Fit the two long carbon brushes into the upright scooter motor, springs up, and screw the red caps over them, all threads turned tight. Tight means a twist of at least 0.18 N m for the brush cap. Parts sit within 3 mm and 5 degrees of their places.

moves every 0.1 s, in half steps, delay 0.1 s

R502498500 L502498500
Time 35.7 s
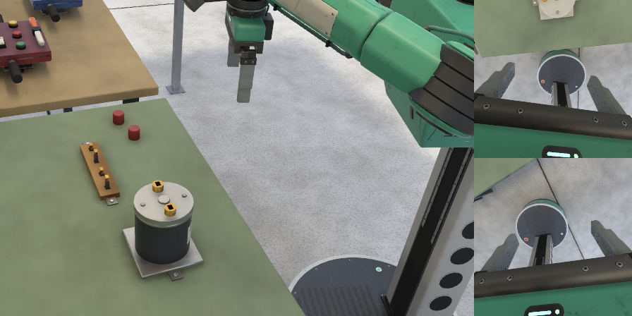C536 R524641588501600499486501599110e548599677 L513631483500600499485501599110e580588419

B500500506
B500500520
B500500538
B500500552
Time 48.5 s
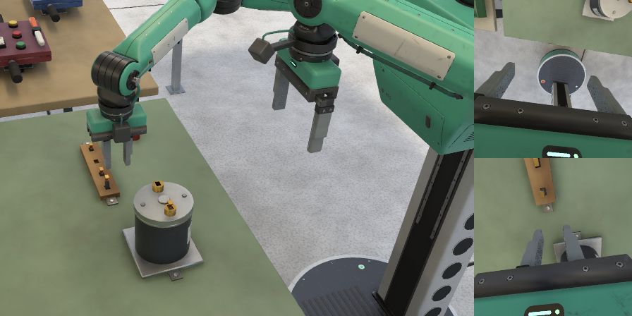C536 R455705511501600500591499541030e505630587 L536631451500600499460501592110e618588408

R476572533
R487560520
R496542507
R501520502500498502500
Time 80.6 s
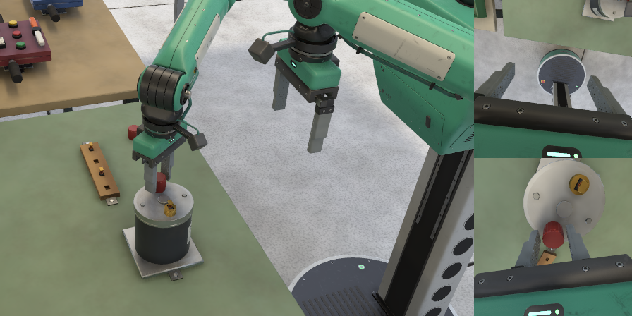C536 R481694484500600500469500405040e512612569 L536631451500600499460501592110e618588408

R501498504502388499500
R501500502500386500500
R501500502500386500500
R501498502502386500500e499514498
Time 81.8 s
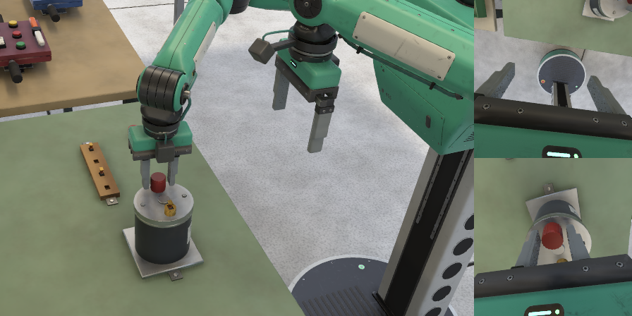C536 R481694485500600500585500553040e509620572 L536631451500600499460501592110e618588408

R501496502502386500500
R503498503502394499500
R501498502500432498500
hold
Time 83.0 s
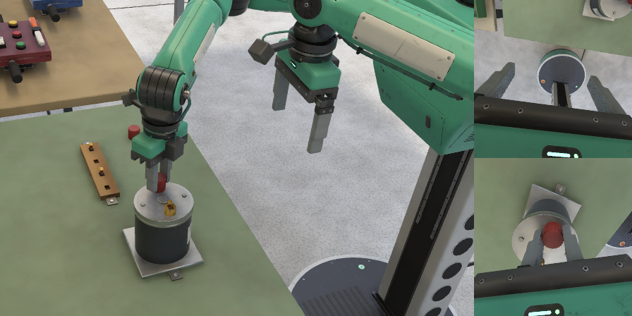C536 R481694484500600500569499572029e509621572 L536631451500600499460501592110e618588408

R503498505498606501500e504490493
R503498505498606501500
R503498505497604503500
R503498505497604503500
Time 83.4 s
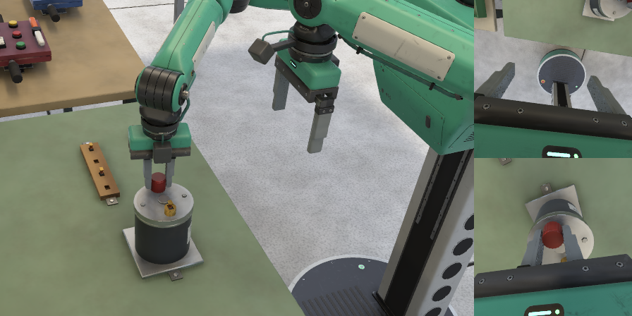C536 R481694484501600500600499506029e510619571 L536631451500600499460501592110e618588407

R503498505497606503500
R503498505500606502500
R503498505500604502500
R503498505500604502500e507488489
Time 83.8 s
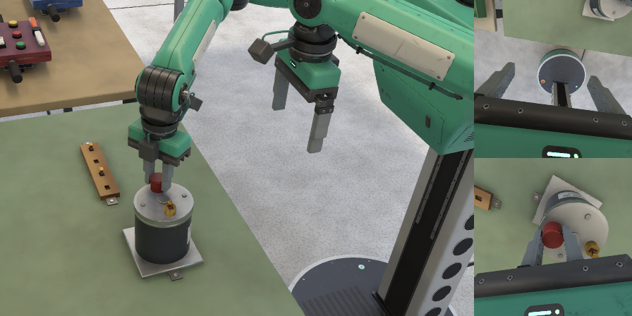C536 R481694484501600500577499437029e510617571 L536631451500600499460501592110e618588408

R503498505500606502500
R503498505500606502500
R503498505500606502500
R503496505498606501500
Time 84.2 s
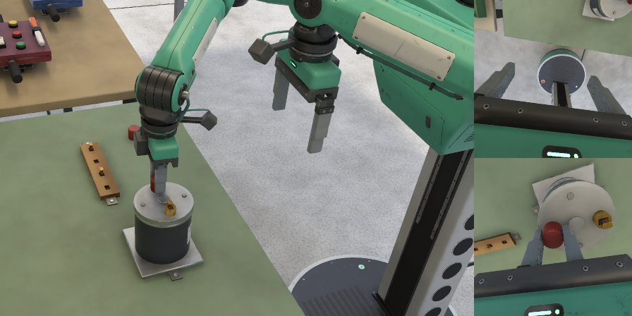C536 R481694484501600500513500401029e511614570 L536631451500600499460501592110e618588408

R503496505497604503500
R503496505497602503500
R503496505498592501500
R503496505498578501500e507488487
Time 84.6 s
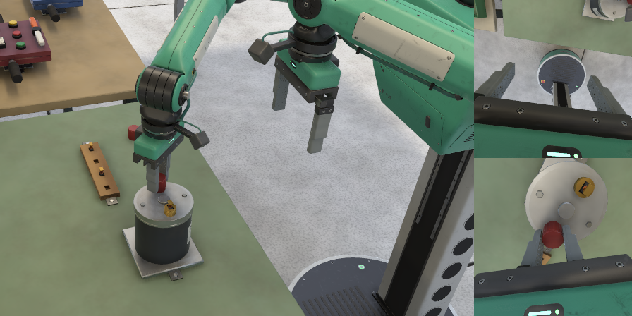C536 R481694485501600500446501416029e512612569 L536631451500600499460501592110e618588408

R501496502498570501500
R501496502498568501500
R501496502497566503500
R501496502497560503500
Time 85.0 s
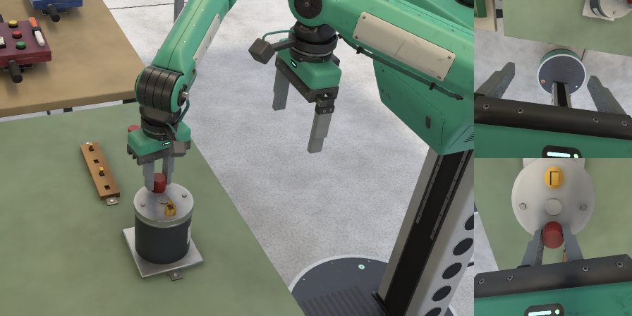C536 R481694485501600501410501456029e513609567 L536631451500600499460501592110e618588408

R501496504497554503500
R501496504497548503500
R501496504497530503500
hold
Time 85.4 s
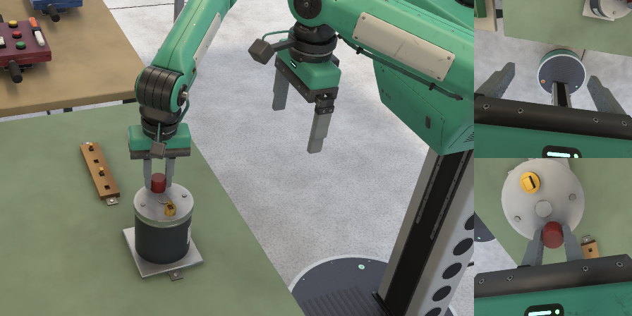C536 R481694485501600501402501481029e514608567 L536631451500600499460501592110e618588408

hold
R501496502499502504527
hold
hold
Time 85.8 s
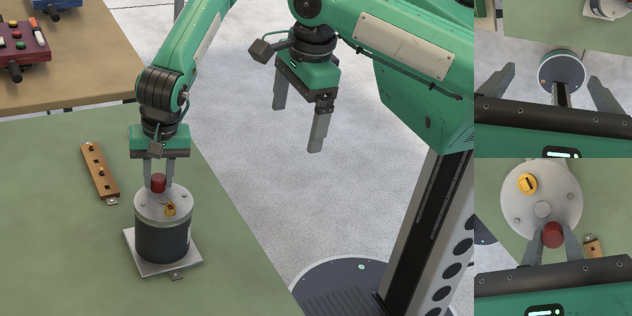C536 R481694484501600500402501482052e514607567 L536631451500600499460501592110e618588408

R499494504500502502500
R498476508500500500500
R498456516500496500500
R492448543500476500500
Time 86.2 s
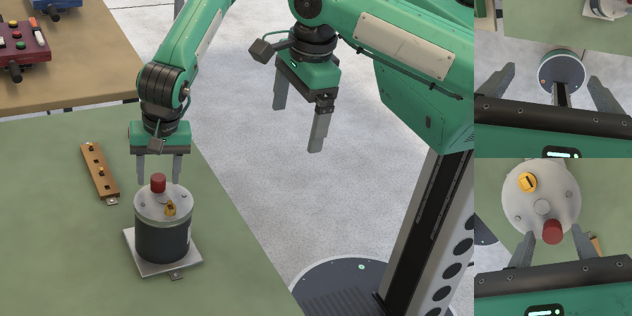C536 R481690486500600500402500482056e514605568 L536631451500600499460501592110e618588408

R485456572500454500500
R475484597500430498500
R473514605500414498500
R473534605502404499500
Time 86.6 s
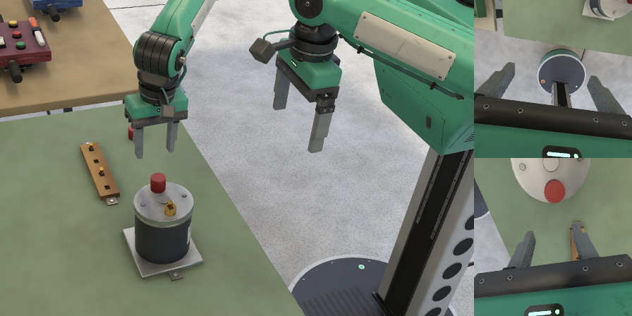C536 R476686503500600500420500440056e510602586 L536631451500600499460501592110e617588408

R477534597502398500500
R478530589502396500500e484528574
R479528587502396499500e489526569
R479528586502398499500
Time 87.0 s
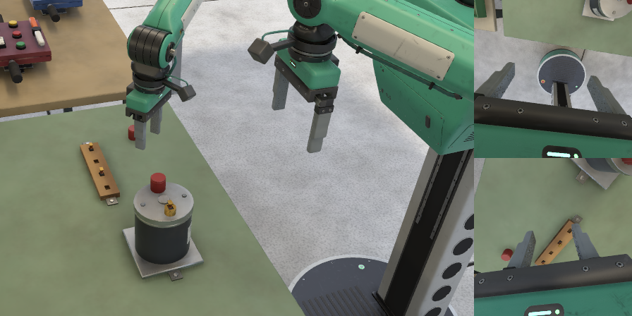C536 R471693522500600500481500402056e506607603 L536631451500600499460501592110e618588408

R480528584502398499500
R480526584502396500500
R479528586500396500500
R478528589500396498500e503528563
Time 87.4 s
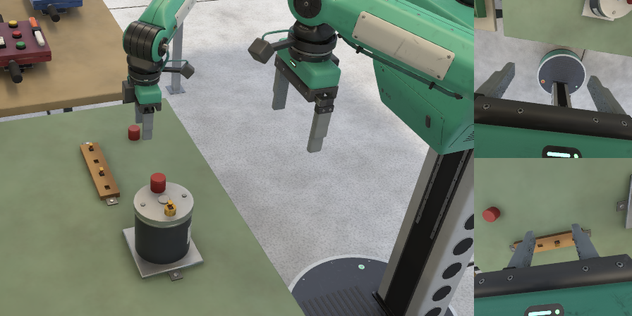C536 R466699542500600499560500420056e506613619 L536631451500600499460501592110e618588408

R478530591502398499500
R475532595502400500500
R474536599502402500500
R475542595500416500500
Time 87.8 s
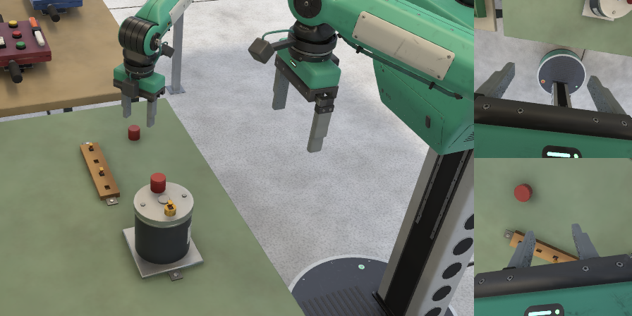C536 R461706559500600500596500471056e508619633 L536631451500600499460501592110e618588408

R480548582500432498500
R487544554500460500500e504524519
R495536528500484500500e500512502
R500520508500496500500e497510495
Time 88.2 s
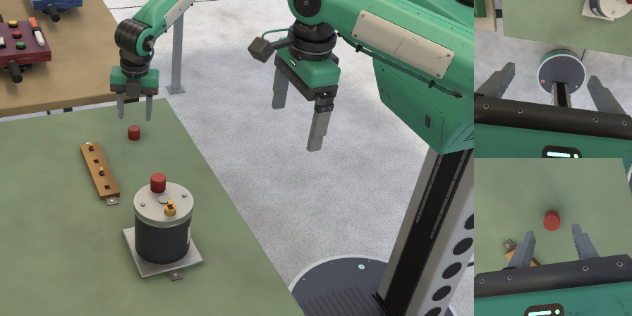C536 R458715572500600499600500503056e510624640 L536631451500600499460501592110e617588408

hold
hold
hold
hold
hold
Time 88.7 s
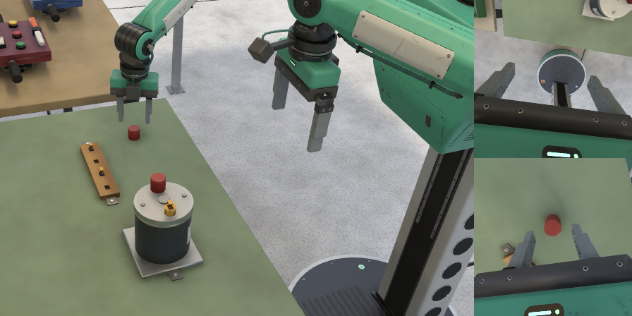C536 R458716572500600500600500503056e510625640 L536631451500600499460501592110e617588407

R502498499
R503498497
hold
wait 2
R502508499
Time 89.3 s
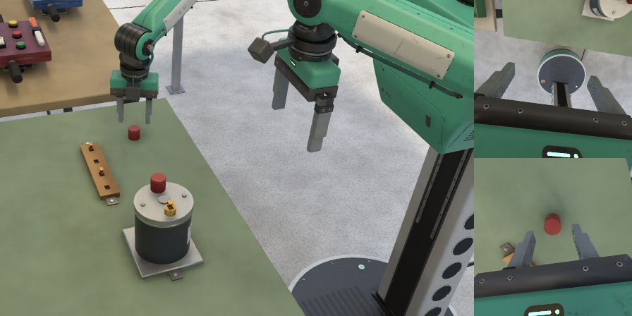C536 R458716571500600500600500503056e510625640 L536631451500600499460501592110e617588408

R500522498
R500534498
R500538498
R502532499
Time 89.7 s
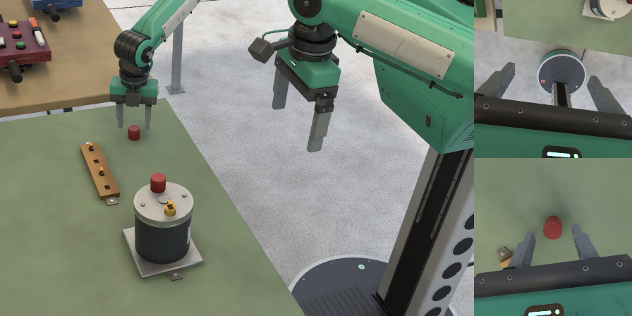C536 R457723571501600500600499503056e509628638 L536631451500600499460501592110e617588408

R502522500
R502510500
hold
hold
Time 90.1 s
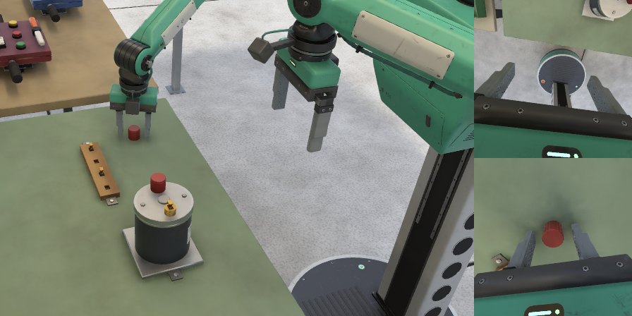C536 R458726571500600500600500503056e509630637 L536631451500600499460501592110e617588408

hold
R502498500502500500460
R502498500502500500460
R502496500500500500460
R502496500500500502468
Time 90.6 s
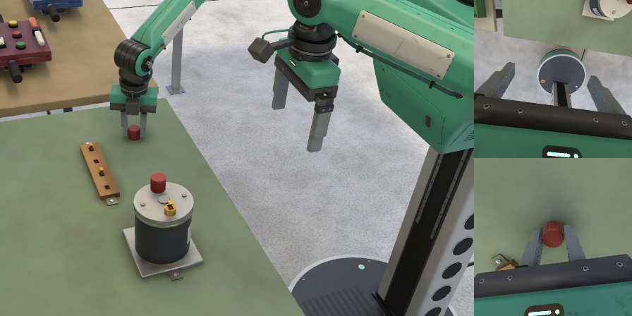C536 R457726571500600500600500503029e508630637 L536631451500600499460501592110e617588408

hold
R502498500500500500500
R502486499
R505464495
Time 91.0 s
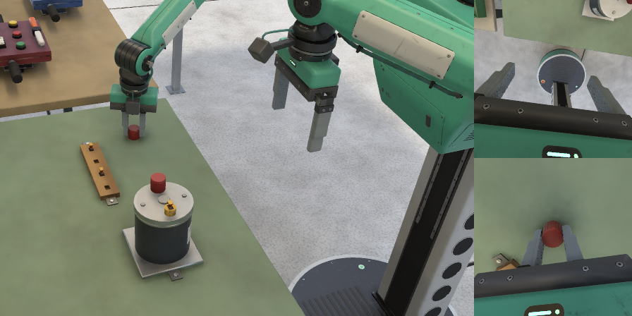C536 R457725571500600500600500503028e509629637 L536631451500600499460501592110e617588407

R509440480500492500500
R516424459500478500500e496464481
R524424436500464500500
R528432418500450500500
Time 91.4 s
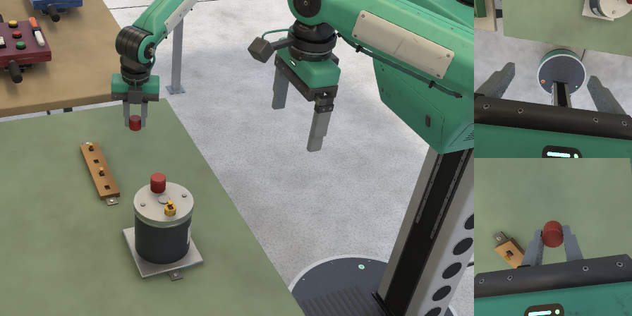C536 R461710561500600500598500522028e508622635 L536631451500600499460501592110e617588408

R530442409502440499500
R531446405502432500500
R532448403500426500500
R532448403500422500500e489482425
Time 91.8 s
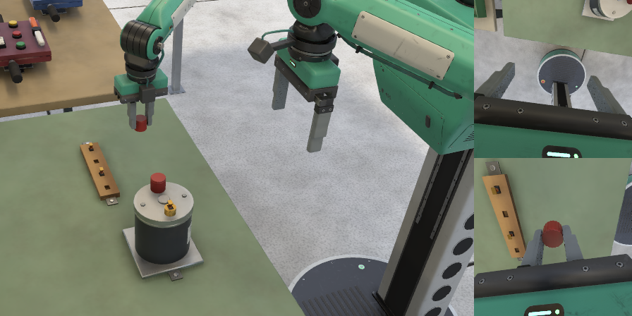C536 R466699541500600500575500566028e506619623 L536631451500600499460501592110e617588408

R531448405500418498500e492482422
R533448405500416500500e494486422
R533450405500414500500e497488419
R534450403500412500500e500490416
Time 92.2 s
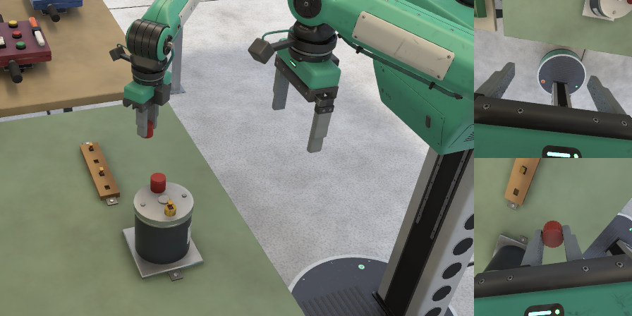C536 R473689520500600500523500597028e505614608 L536631451500600499460501592110e617588408

R532452403500412500500
R532458401502414500500
R535468397502418500500
R536478395500422500500
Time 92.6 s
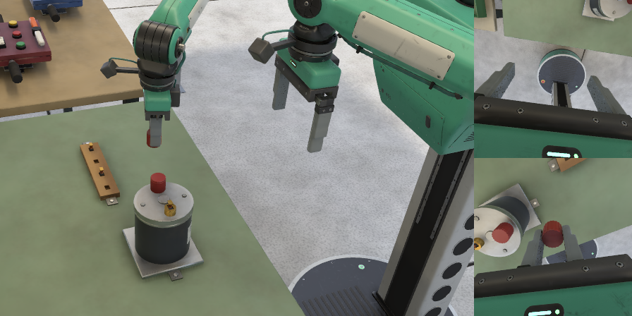C536 R479681499500600500463500593028e506613589 L536631451500600499460501592110e618588408

R536488395500426500500
R534494395500432500500
R533500399500440500500
R531508407500450502500
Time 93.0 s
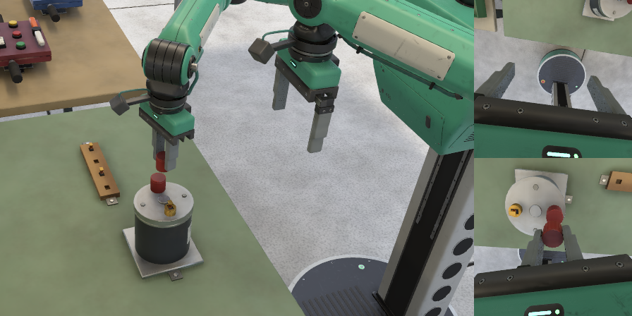C536 R485681477501600500425500566028e511617568 L536631451500600499460501592110e618588408

R526516426500466502500
R517524455500482502500
R507520481498492500500
hold
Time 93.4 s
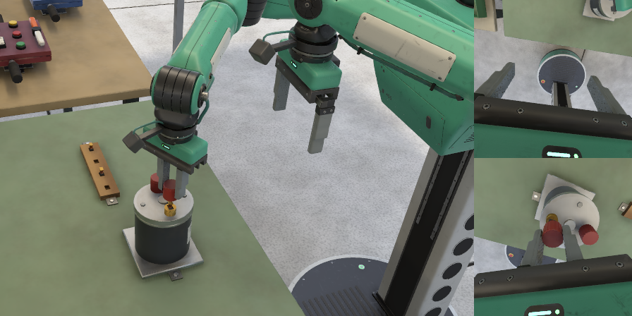C536 R488685468500600500417500556028e516621557 L536631451500600499460501592110e617588408

hold
hold
R503498503
R503500503
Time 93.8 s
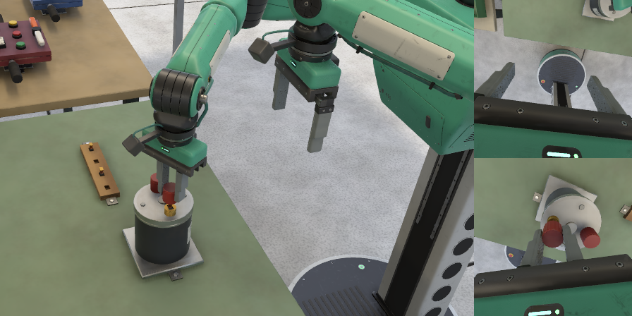C536 R488685468500600500417500556028e516621557 L536631451500600499460501592110e618588408

R503504505
R501506506
R501508504
R501510502
